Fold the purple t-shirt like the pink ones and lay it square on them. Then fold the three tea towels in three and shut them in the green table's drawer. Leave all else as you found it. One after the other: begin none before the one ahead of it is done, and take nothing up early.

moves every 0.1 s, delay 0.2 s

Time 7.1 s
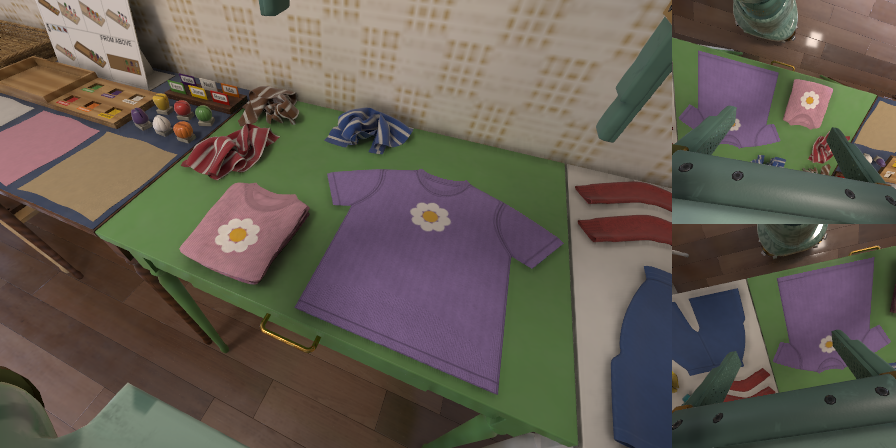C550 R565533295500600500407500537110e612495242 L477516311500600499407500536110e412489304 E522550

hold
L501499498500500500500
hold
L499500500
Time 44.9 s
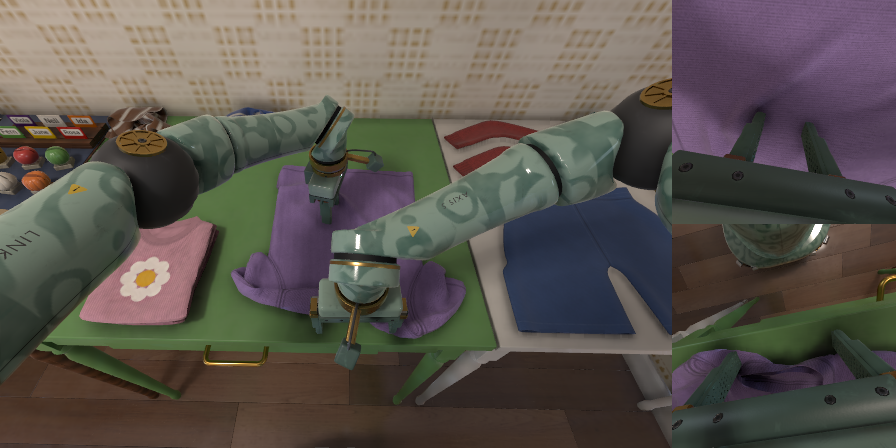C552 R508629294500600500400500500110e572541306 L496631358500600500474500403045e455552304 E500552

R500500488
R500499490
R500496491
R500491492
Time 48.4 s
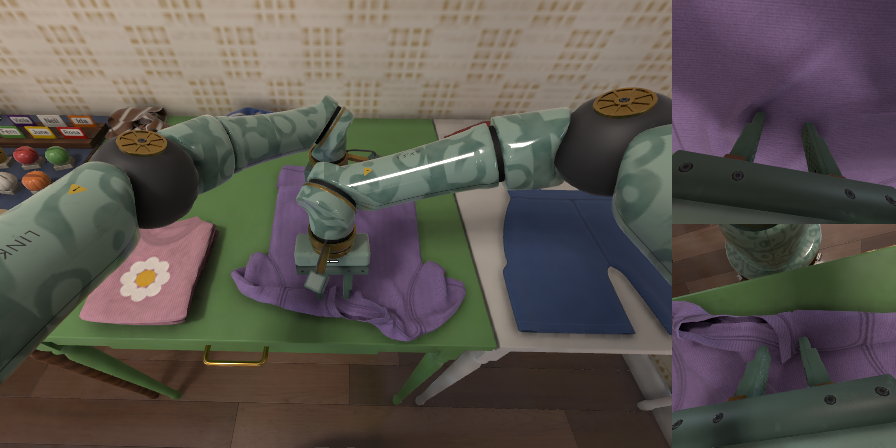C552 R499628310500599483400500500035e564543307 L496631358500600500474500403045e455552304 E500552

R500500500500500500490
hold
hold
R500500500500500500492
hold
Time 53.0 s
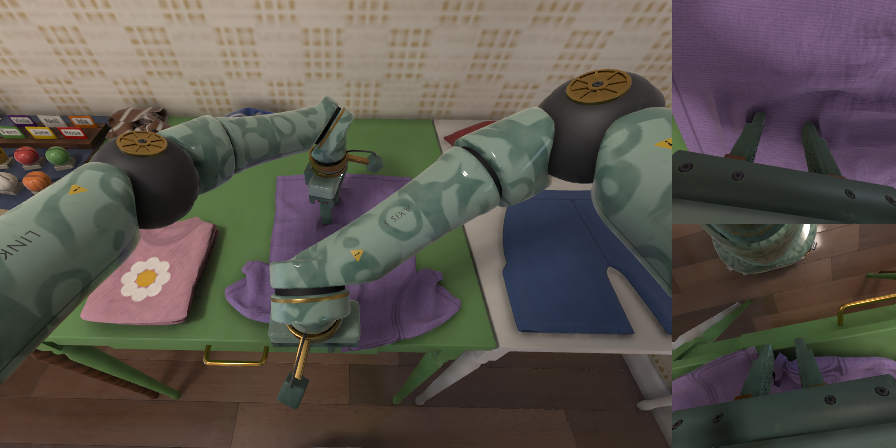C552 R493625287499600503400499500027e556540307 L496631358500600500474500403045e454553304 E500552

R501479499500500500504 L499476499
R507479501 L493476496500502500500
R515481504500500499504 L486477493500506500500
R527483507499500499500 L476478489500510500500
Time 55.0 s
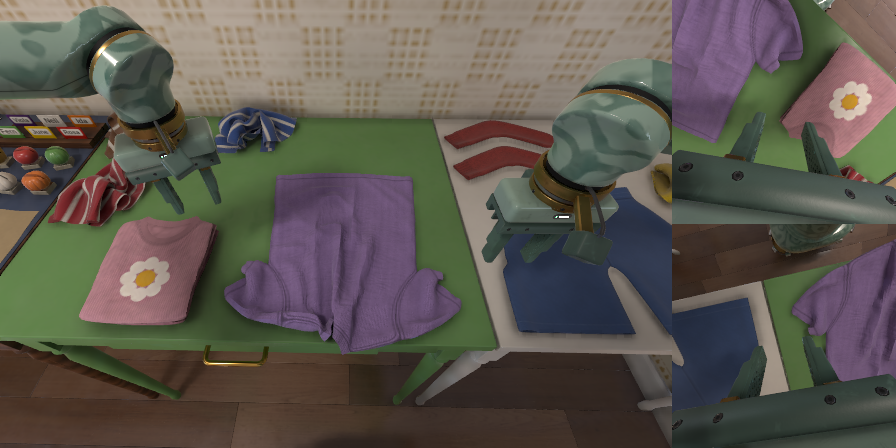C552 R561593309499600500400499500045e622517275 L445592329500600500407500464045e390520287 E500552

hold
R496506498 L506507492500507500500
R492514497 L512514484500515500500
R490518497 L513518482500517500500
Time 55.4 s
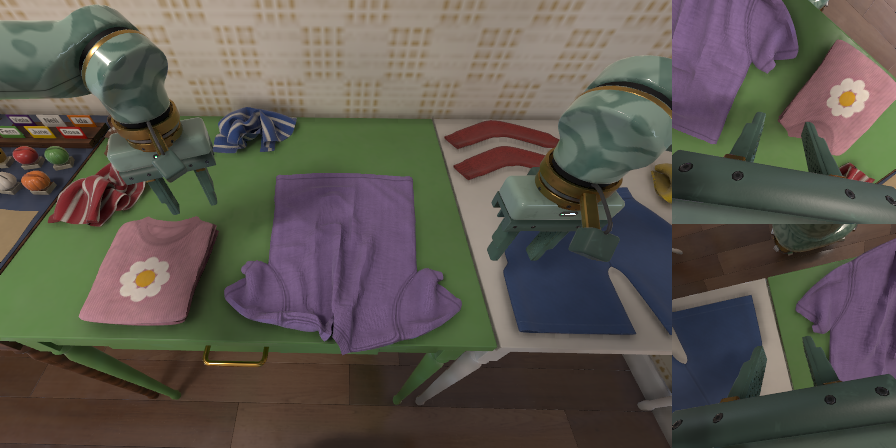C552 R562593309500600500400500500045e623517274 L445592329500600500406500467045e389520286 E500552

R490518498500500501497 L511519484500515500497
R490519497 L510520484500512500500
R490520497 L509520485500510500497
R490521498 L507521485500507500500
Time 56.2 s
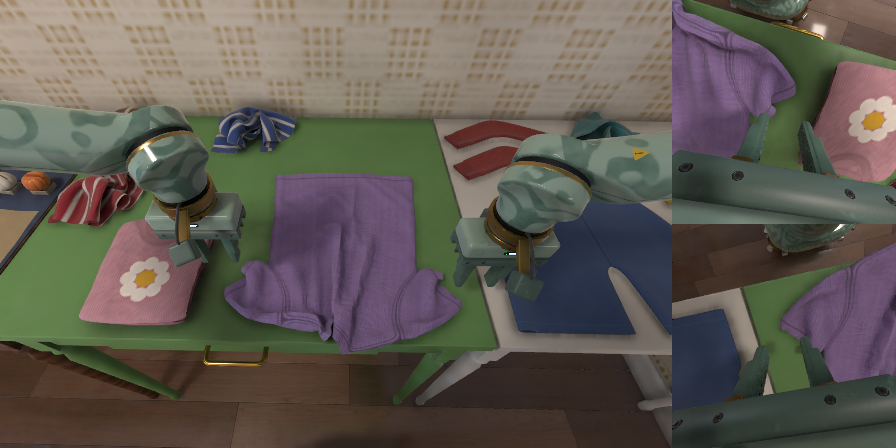C552 R554609307500600500400500500039e616525283 L453609316500600500400500499037e392527289 E500552

R491524499 L502524490
R494515499 L501514494
L500504498
hold
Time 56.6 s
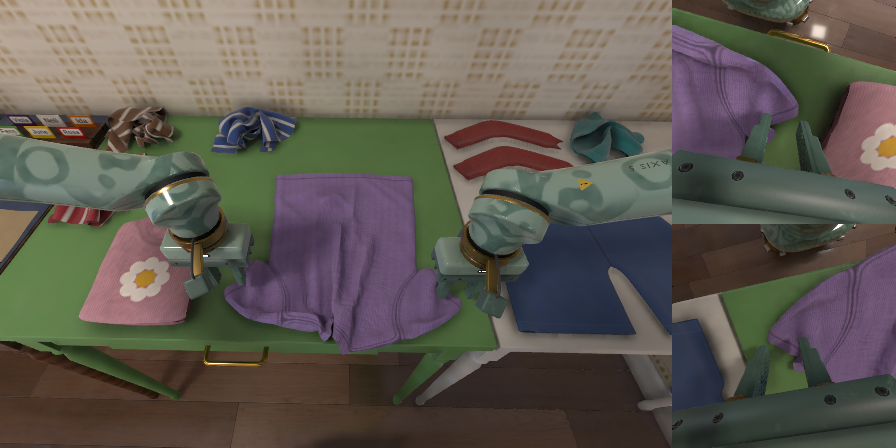C552 R549621307500600499400500500036e611531289 L455620310500600500400500500032e393533291 E500552

hold
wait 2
R501499500
hold
hold
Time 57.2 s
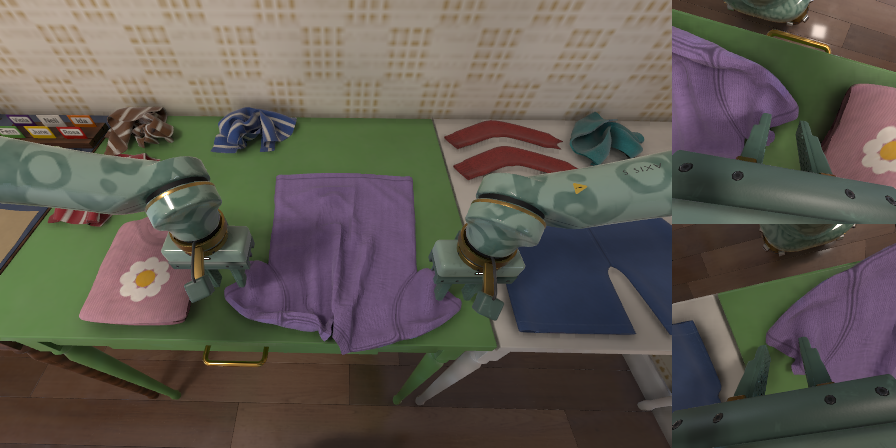C552 R549621307500600500400500500036e611532289 L455621310500600500400500500032e393534291 E500552

R500499500
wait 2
R500503497 L501504498500500500503
R501506495 L502509496
R501508496 L501512496
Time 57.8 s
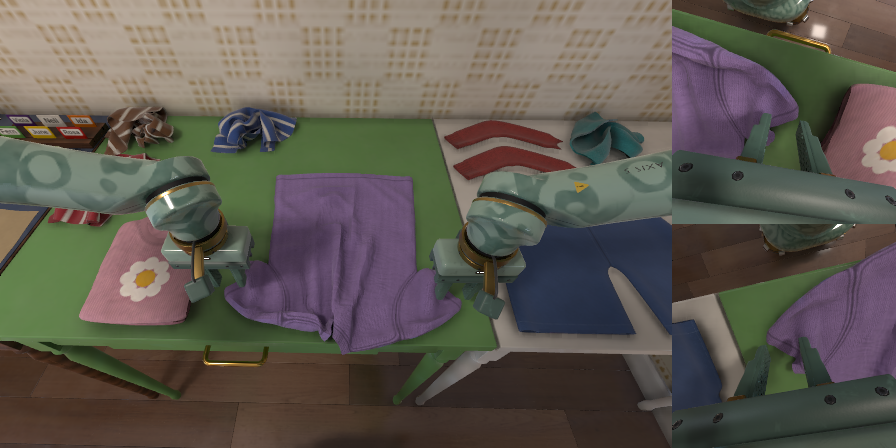C552 R549621307500600500400500500036e611531289 L455621310500600500400500500032e393534291 E500552

R500509497 L500511497
R500510498 L500511498
R500510499 L501511499
R500510500 L501511500
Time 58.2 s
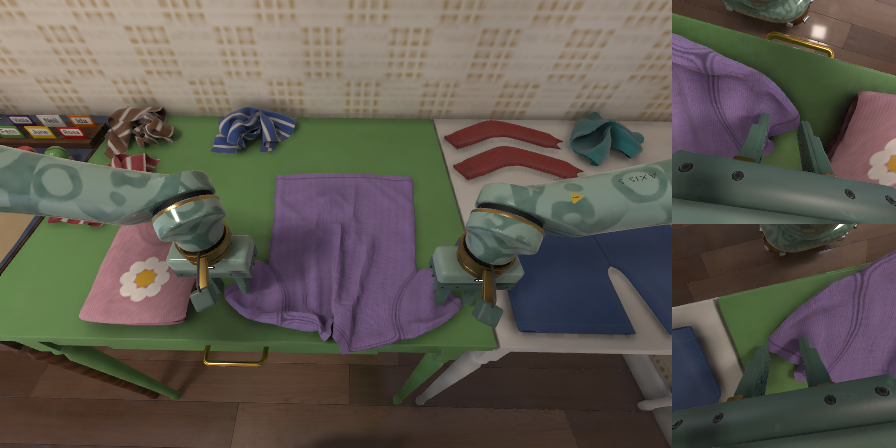C552 R549625305500600500400500500036e611534289 L455625309500600500400500500035e394537291 E500552

R500510500 L500510500
R500506499500500500497 L499506500500500500497
R500502499500500500496 L500502499500500500496
hold
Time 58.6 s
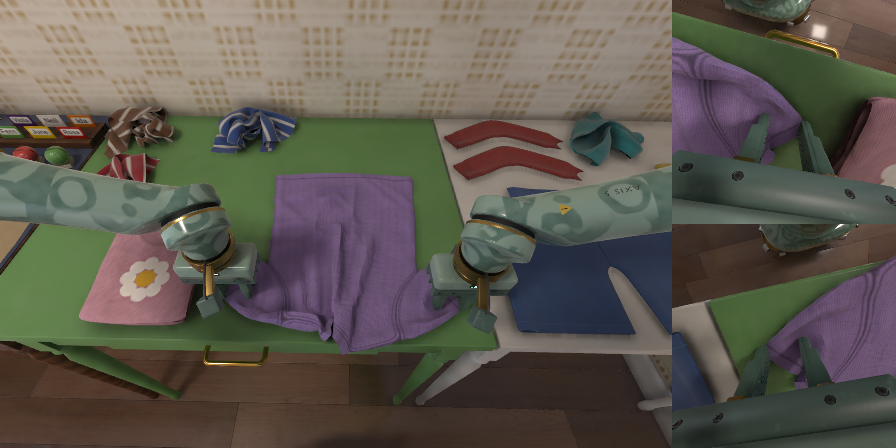C552 R549629305500600500400500500036e610536290 L455630309500600500400500500035e395540292 E500552

L500501500500500500503
hold
hold
R500502500500500500503
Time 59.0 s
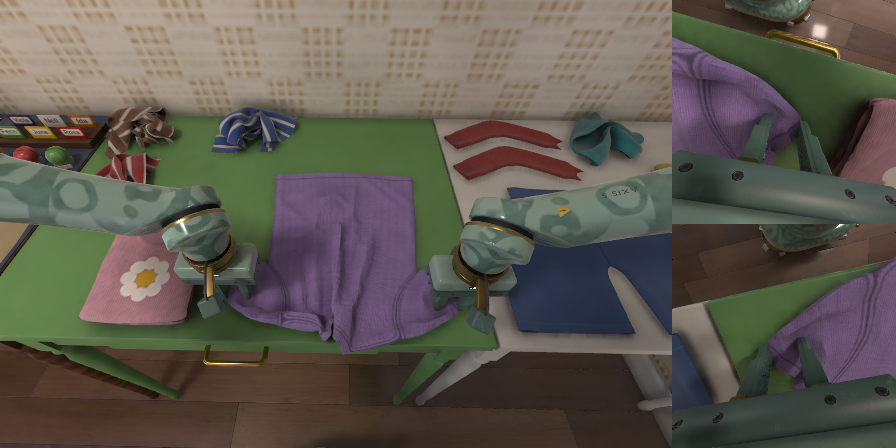C552 R549629306500600500400500500032e610537290 L455630309500600500400500500034e395540292 E500552

R500502500500500500495 L499501499500500500493
hold
hold
L500501500
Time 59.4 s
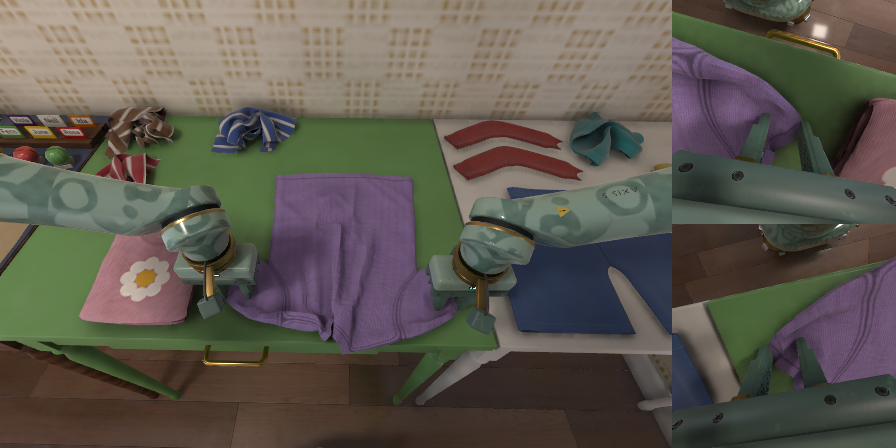C552 R549629306499600500400499500027e610537290 L455630309500600500400500500034e395540292 E500552

R500502499500500500493 L500501500499500500493
hold
hold
hold
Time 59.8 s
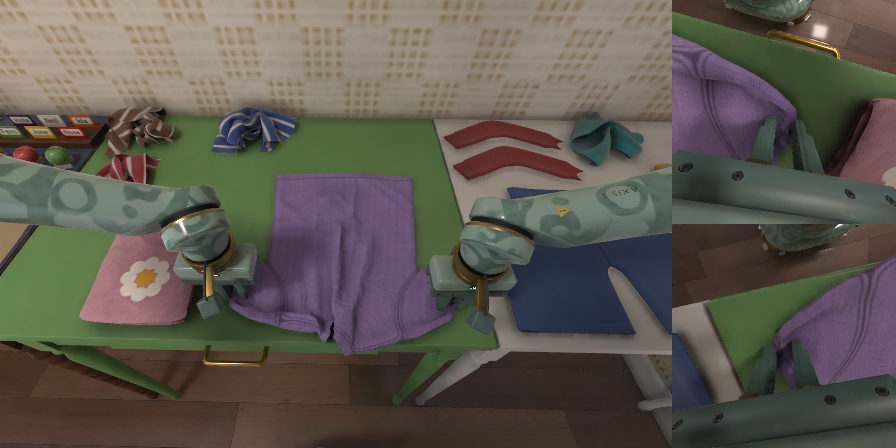C552 R549629306499600500400499500020e610537290 L455630309500600500400500500020e395540292 E500552

R500502499500500500493 L500501499500500500493
hold
hold
hold
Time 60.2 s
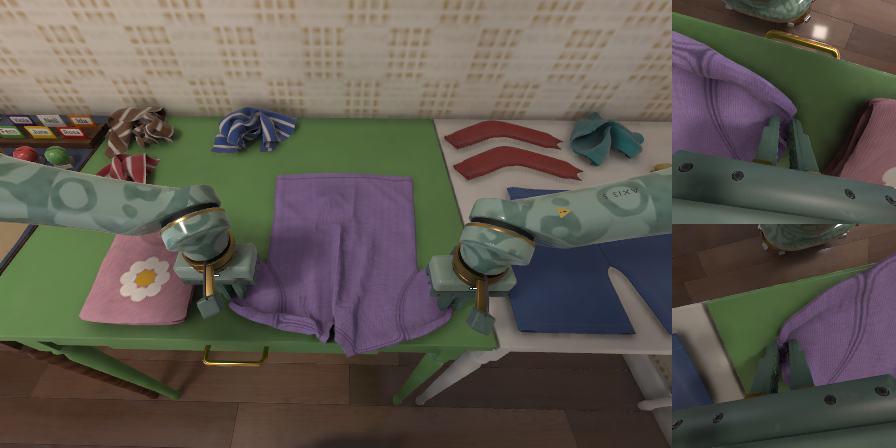C552 R549629306499600501400499500013e610537290 L455630309500600500400500500013e395540292 E500552

R501502499499500500495 L500501500500500500495
hold
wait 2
R500502500500500499495 L499501499500500500495
hold
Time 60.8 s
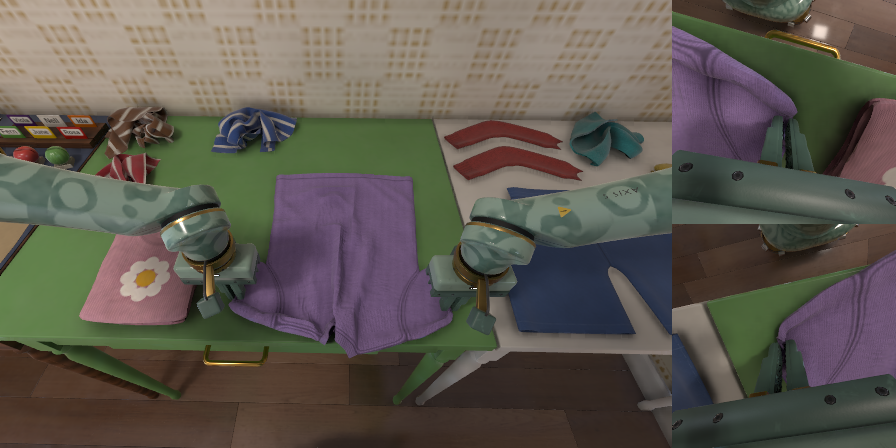C552 R549629305499600500400499500007e610537290 L455630309500600500400500500006e395540292 E500552

hold
L500501500
hold
hold
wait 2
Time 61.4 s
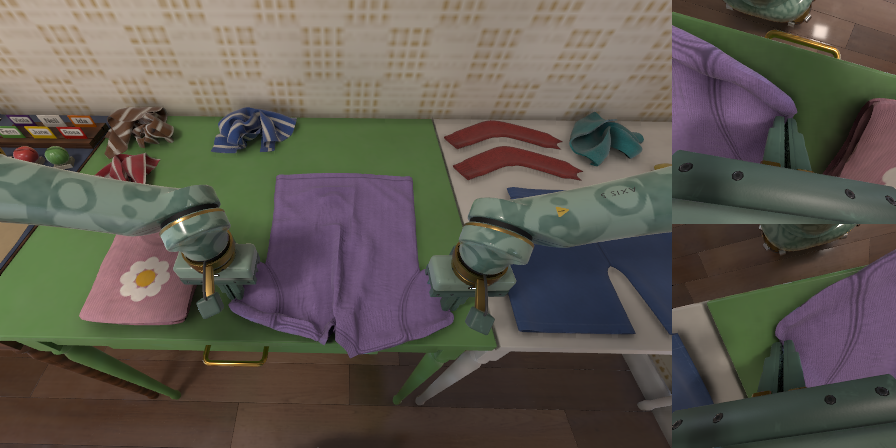C552 R549629306500600500400500500002e610537291 L455630309500600500400500500002e394540292 E500552

R502496500 L499495499
R504489500 L498489499
R505486500 L498486498
R505485500 L497485498
R506486500 L497486498
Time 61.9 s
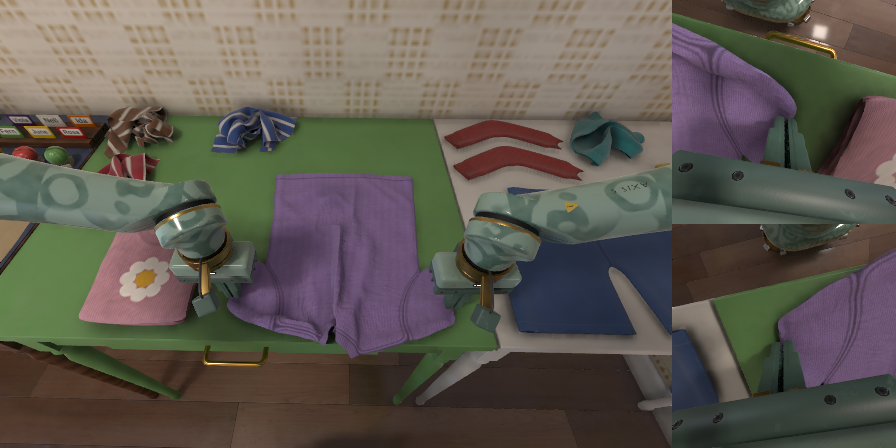C552 R550627305500600500400500500002e611535289 L455628309500600500400500500002e394538291 E500552

R506487500e506489494 L496487498
R507488500e506488494 L496488497
R508488500 L496488496
R509489500 L495488497500500501500
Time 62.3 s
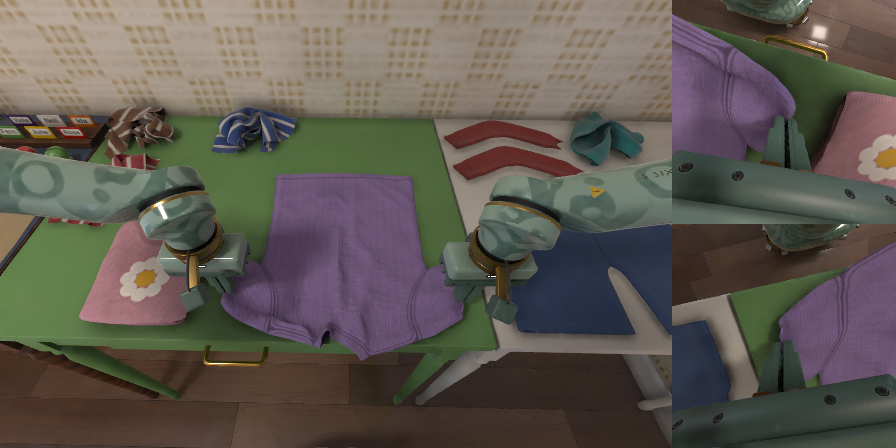C552 R553621306500600500400500500002e614531287 L453622308500600500400500500002e391535290 E500552

R510489500 L494489497
R511489500 L494489496
R510490500e512499488 L494491496
R506495499 L496494497
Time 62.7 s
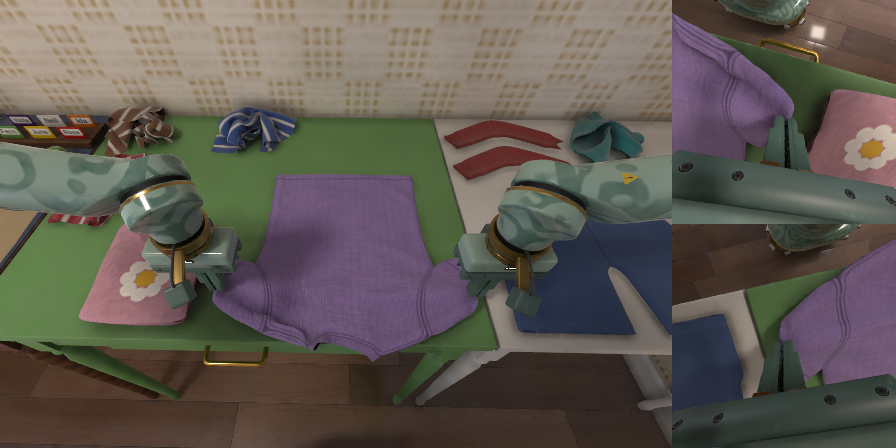C552 R557615306500600500400500500002e617527283 L451616307500600500400500500002e389532287 E500552

R502498500500500500500
hold
R500500500
hold
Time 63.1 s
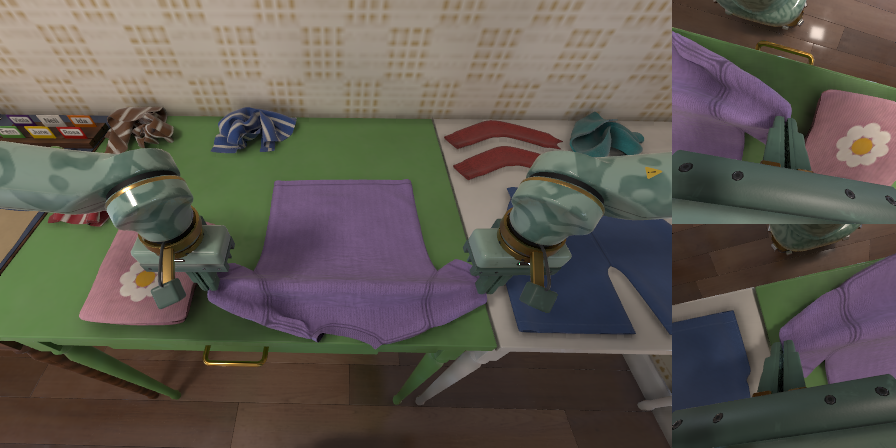C552 R559613306500600500400500500002e620527280 L450614306500600500400500500002e387530285 E500552

L500500500
hold
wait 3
R501491494 L499491494
R502482489 L498482489
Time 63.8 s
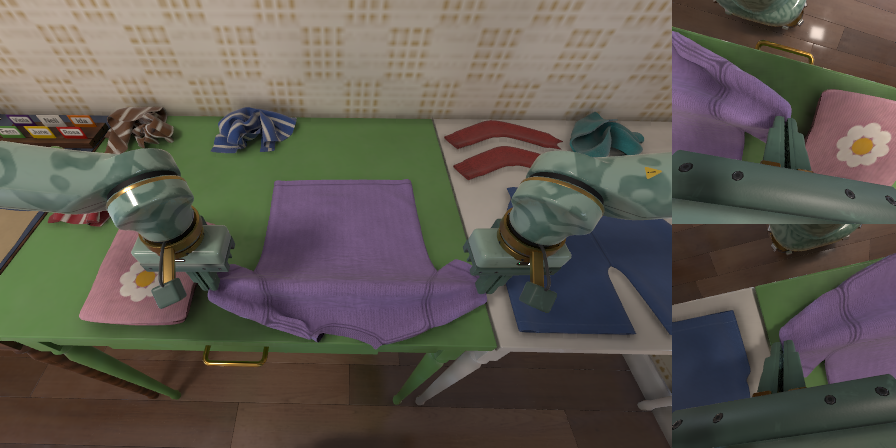C552 R559614306500600500400500500002e620527280 L450615306500600500400500500002e387530286 E500552

R503478486 L498478486
R503479486 L498479486
R502479487 L498480487
R502481488 L498481488
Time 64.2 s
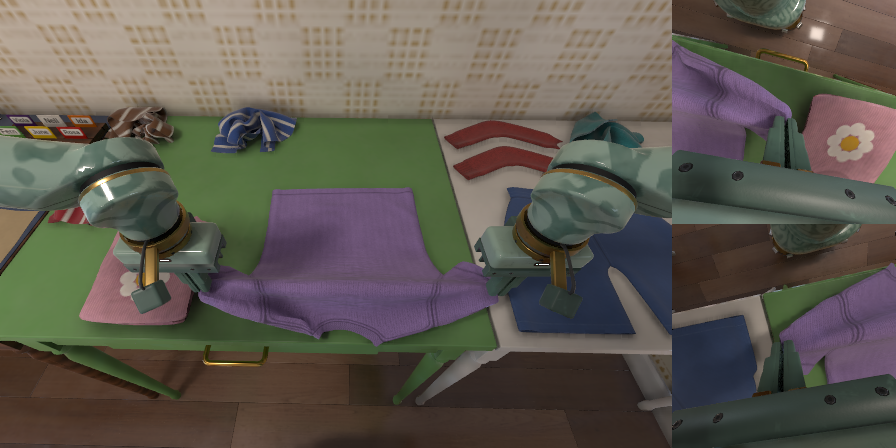C552 R560606302500600501400500500002e622524276 L449607302500600500400500500002e385527283 E500552

R501488493 L499488492
hold
R500500500
hold
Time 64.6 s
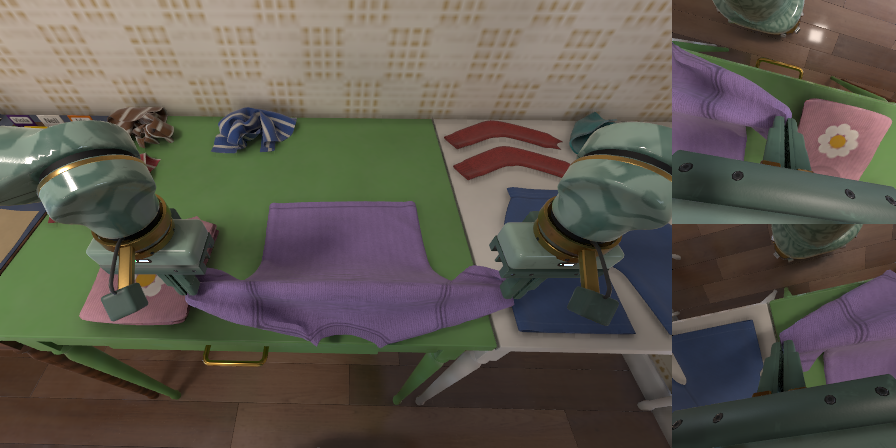C552 R561600298500600500400500500002e625522272 L449601298500600500400500500002e382524280 E500552

hold
L500499499
hold
hold
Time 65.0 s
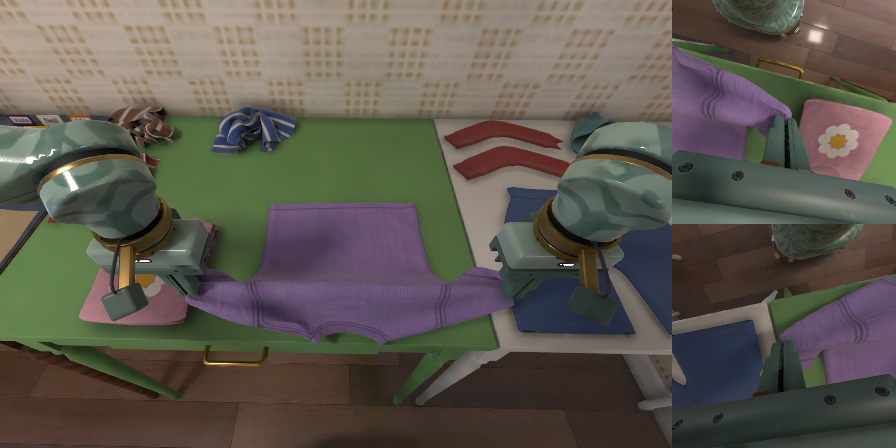C552 R561600298500600500400500500002e625522272 L449601298500600500400500500002e382523280 E500552

hold
hold
R500511499 L500511499
R500522498 L500522499
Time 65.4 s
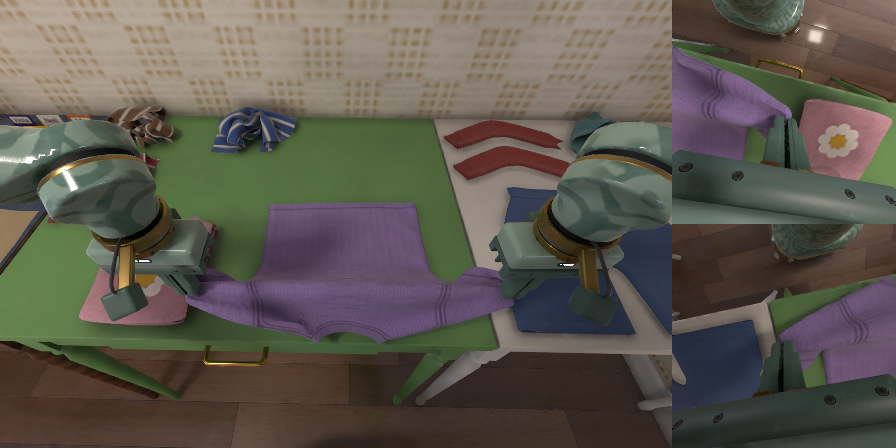C552 R561600298500600500400500500002e625522272 L449601298500600500400500500002e382523280 E500552

R500526498 L500526499
R500524498 L500524499
R499522499e500519504 L500523499
R499522499e498518505 L501522499
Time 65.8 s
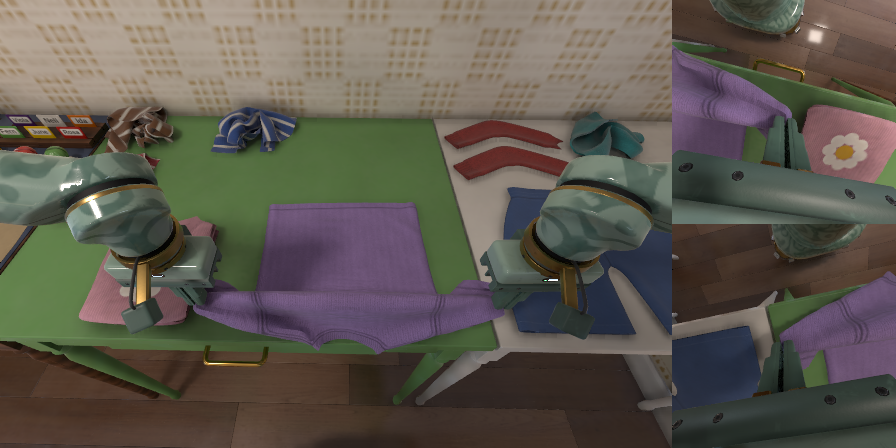C552 R561609297500600500400500500002e624525274 L449610297500600500400500500002e383527282 E500552

R500521499 L501520500
R500520500 L501520500
R499518500 L501518500
R499517501 L501517501
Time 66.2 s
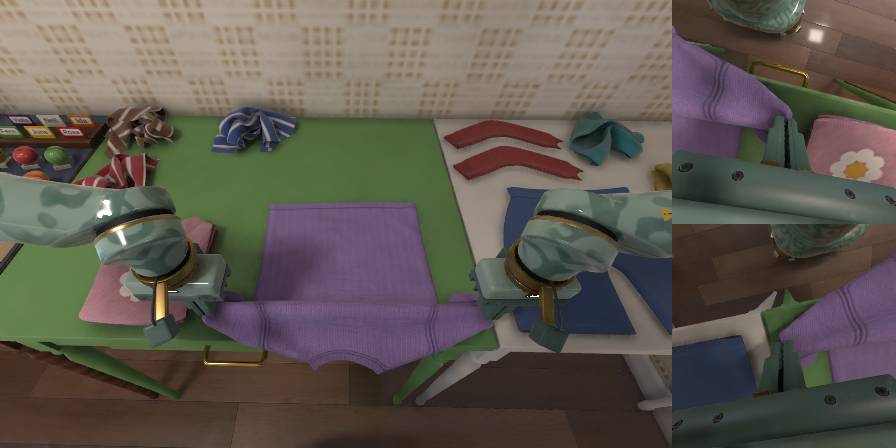C552 R561619297500600500400500500002e623532276 L449620297500600500400500500002e385533284 E500552

R499516501 L502516502
R499515501 L502514501
R500509501 L501508501
L500502500
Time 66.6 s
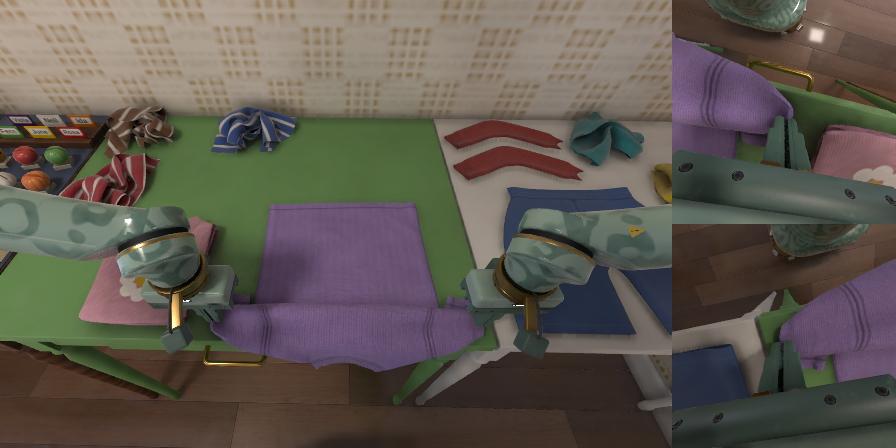C552 R560627298500600500400500500002e621536279 L450627298500600500400500500002e387538286 E500552

hold
L500500499
hold
hold
hold
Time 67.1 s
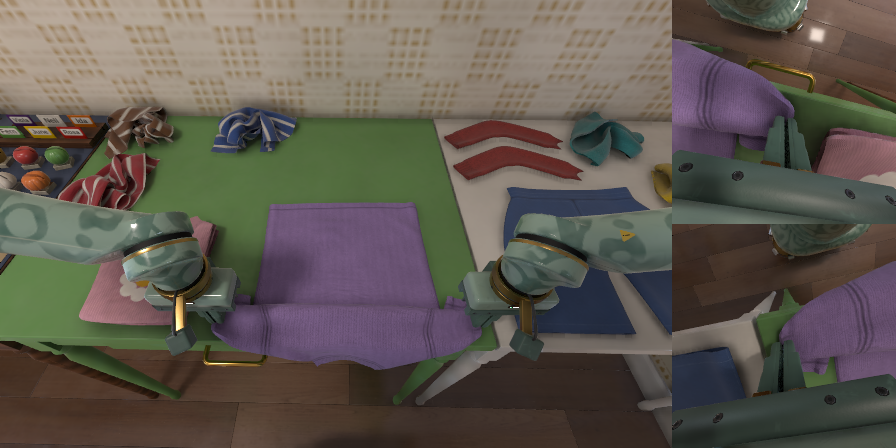C552 R560628298500600500400500500002e621537279 L450629298500600500400500500002e388539286 E500552

hold
hold
hold
hold
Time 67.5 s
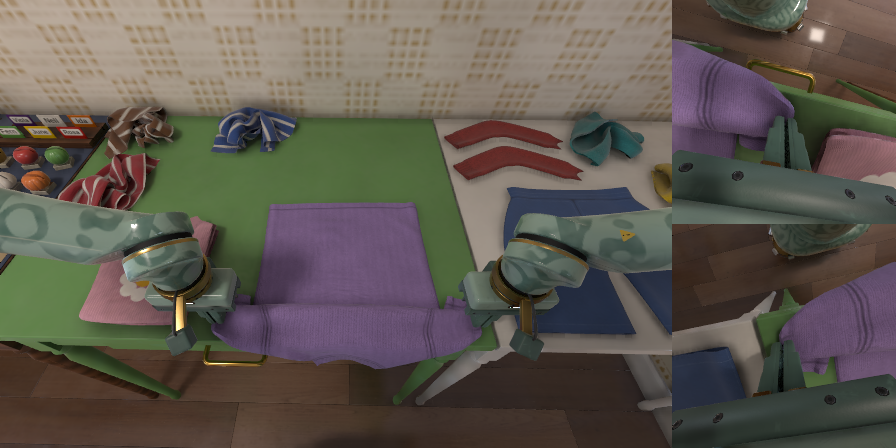C552 R560628298500600500400500500002e621537279 L450629298500600500400500500002e388539286 E500552

hold
R500500499500500500514 L500499500500500500514
hold
hold
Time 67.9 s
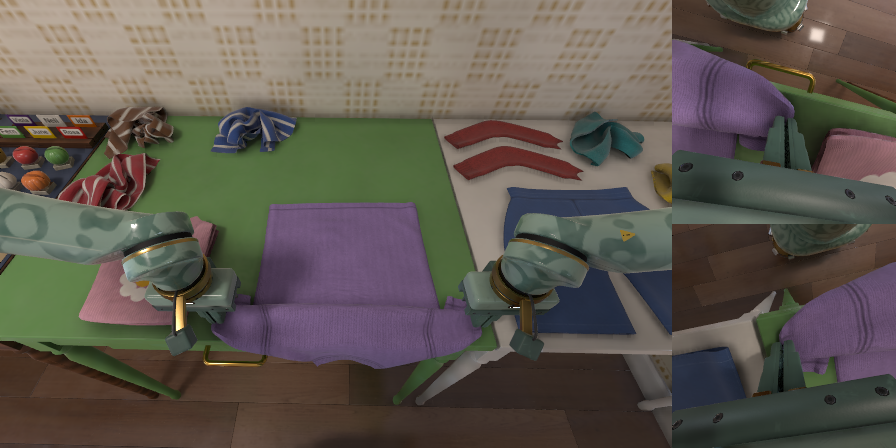C552 R560628298500600500400500500002e621537279 L450629298500600500400500500002e388539286 E500552

hold
R500500500500500500510 L500500500500500500510
hold
hold
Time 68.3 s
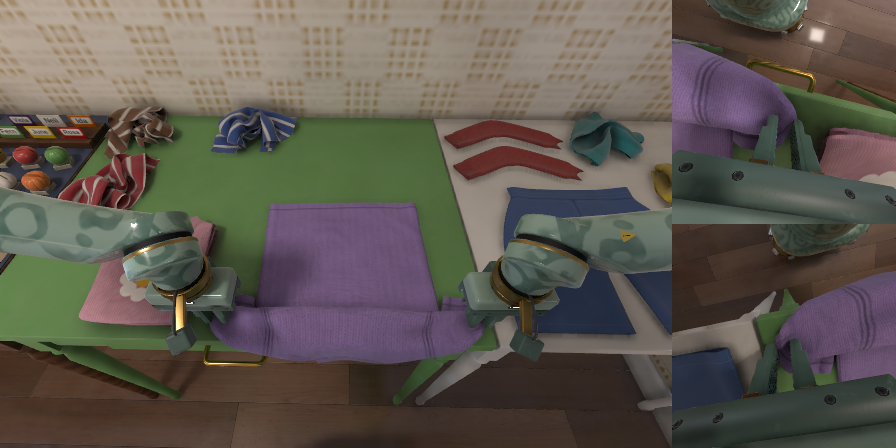C552 R560628298500600500400500500027e621537279 L450629298500600500400500500027e388539286 E500552

hold
hold
hold
hold
